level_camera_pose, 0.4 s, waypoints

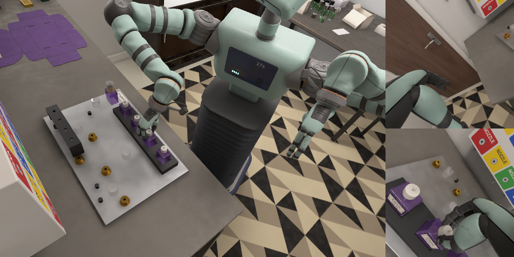R -58 693 528, 5 98 17, -74 15 -66, 14, tips 12 26 105, 20 52 105, 5 52 105. L 338 473 373, 0 100 0, 50 0 87, 81, tips 13 10 103, 18 -89 104, 3 -90 105. Base. Camera 784, 11 77 63, 99 -14 0
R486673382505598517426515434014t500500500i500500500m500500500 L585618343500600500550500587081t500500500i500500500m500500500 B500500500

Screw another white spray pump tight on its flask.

R485673382509598515410515458001t501514496i499494498m500493497
